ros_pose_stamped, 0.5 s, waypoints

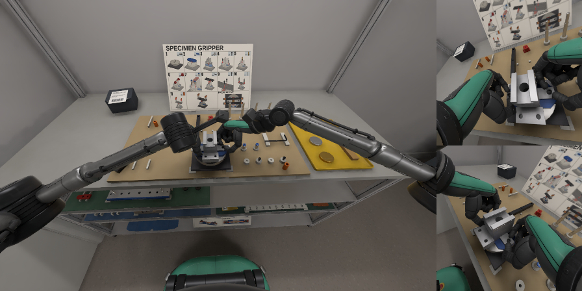R 477 -41 70, -25 38 -89, 83 56 0, 4, tips 18 33 106, 18 61 108, 7 44 74, -10 40 65, -21 39 60. L 476 48 71, 8 -19 -98, -93 -37 0, 5, tips 17 -33 107, 18 -62 108, 6 -44 74, -10 -40 66, -21 -39 60. Base. Head -3 40. Camera 147 -4 455, 67 -4 -75, -5 -100 1
right_pose: {position: {x: 0.4771, y: -0.0410, z: 0.0702}, orientation: {x: -0.458, y: -0.857, z: -0.110, w: 0.207}}
right_gripper: {position: 0.0043}
right_thumb: {thumb_x: 0.0179, thumb_y: 0.0333, thumb_z: 0.1064}
right_index: {index_x: 0.0182, index_y: 0.0611, index_z: 0.1077}
right_middle: {middle_x: 0.0066, middle_y: 0.0439, middle_z: 0.0739}
right_ring: {ring_x: -0.0097, ring_y: 0.0401, ring_z: 0.0655}
right_little: {little_x: -0.0213, little_y: 0.0389, little_z: 0.0596}
left_pose: {position: {x: 0.4764, y: 0.0476, z: 0.0707}, orientation: {x: 0.822, y: -0.559, z: 0.087, w: 0.059}}
left_gripper: {position: 0.0050}
left_thumb: {thumb_x: 0.0173, thumb_y: -0.0327, thumb_z: 0.1068}
left_index: {index_x: 0.0180, index_y: -0.0617, index_z: 0.1081}
left_middle: {middle_x: 0.0061, middle_y: -0.0437, middle_z: 0.0741}
left_ring: {ring_x: -0.0098, ring_y: -0.0402, ring_z: 0.0661}
left_little: {little_x: -0.0214, little_y: -0.0389, little_z: 0.0595}
base: {forward: 0.0000, left: 0.0000, turn_left: 0.000}
head: {pan: -0.052, tilt: 0.696}

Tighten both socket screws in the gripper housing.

right_pose: {position: {x: 0.4767, y: -0.0408, z: 0.0697}, orientation: {x: -0.458, y: -0.857, z: -0.110, w: 0.207}}
right_gripper: {position: 0.0048}
right_thumb: {thumb_x: 0.0169, thumb_y: 0.0323, thumb_z: 0.1064}
right_middle: {middle_x: 0.0066, middle_y: 0.0439, middle_z: 0.0740}
right_ring: {ring_x: -0.0097, ring_y: 0.0402, ring_z: 0.0655}
right_little: {little_x: -0.0215, little_y: 0.0394, little_z: 0.0589}
left_pose: {position: {x: 0.4784, y: 0.0490, z: 0.0712}, orientation: {x: 0.822, y: -0.559, z: 0.087, w: 0.059}}
left_gripper: {position: 0.0000}
left_thumb: {thumb_x: 0.0183, thumb_y: -0.0374, thumb_z: 0.1040}
left_index: {index_x: 0.0197, index_y: -0.0526, index_z: 0.1059}
left_middle: {middle_x: 0.0062, middle_y: -0.0437, middle_z: 0.0721}
left_ring: {ring_x: -0.0098, ring_y: -0.0402, ring_z: 0.0641}
left_little: {little_x: -0.0208, little_y: -0.0388, little_z: 0.0594}
base: {forward: 0.0002, left: 0.0001, turn_left: 0.000}
